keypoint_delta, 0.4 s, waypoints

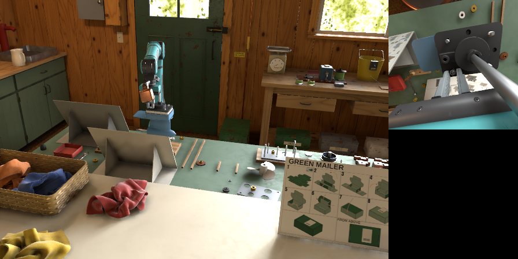R -232 683 1813, 0 100 0, 99 0 -16, 17. Base. Camera 967, 1 41 91, 100 -2 0

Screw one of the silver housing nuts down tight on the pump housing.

R497500503520500514481500484
